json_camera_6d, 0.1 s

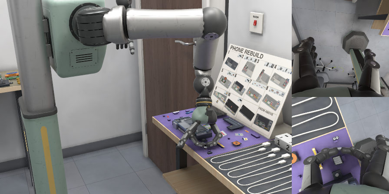R 213 181 1302, -1 98 -20, -99 -4 -12, 4, tips 0 -14 129, 23 91 138, 0 8 131, -23 92 138. L -95 -242 1800, 4 94 34, 40 30 -87, 126, tips 0 76 145, 23 -74 147, 0 -74 147, -23 -74 147. Base. Camera 632, -4 -94 -34
{"right": {"position": [0.213, 0.181, 1.302], "rotation": [0.127, -0.195, -0.972, -0.992, -0.037, -0.122], "gripper": 0.004, "thumb": [0.000, -0.014, 0.129], "index": [0.023, 0.091, 0.138], "middle": [0.000, 0.008, 0.131], "ring": [-0.023, 0.092, 0.138]}, "left": {"position": [-0.095, -0.242, 1.800], "rotation": [0.916, -0.171, 0.363, 0.399, 0.295, -0.868], "gripper": 0.126, "thumb": [0.000, 0.076, 0.145], "index": [0.023, -0.074, 0.147], "middle": [0.000, -0.074, 0.147], "ring": [-0.023, -0.074, 0.147]}, "base": [0.000, 0.000, 0.000]}

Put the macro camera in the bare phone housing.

{"right": {"position": [0.213, 0.181, 1.303], "rotation": [0.107, -0.347, -0.932, -0.994, -0.033, -0.102], "gripper": 0.000, "thumb": [0.000, -0.012, 0.128], "index": [0.023, 0.091, 0.138], "middle": [0.000, 0.005, 0.129], "ring": [-0.023, 0.092, 0.138]}, "left": {"position": [-0.095, -0.243, 1.800], "rotation": [0.916, -0.171, 0.363, 0.399, 0.295, -0.868], "gripper": 0.126, "thumb": [0.000, 0.076, 0.145], "index": [0.023, -0.074, 0.147], "middle": [0.000, -0.074, 0.147], "ring": [-0.023, -0.074, 0.147]}, "base": [0.000, 0.000, 0.000]}
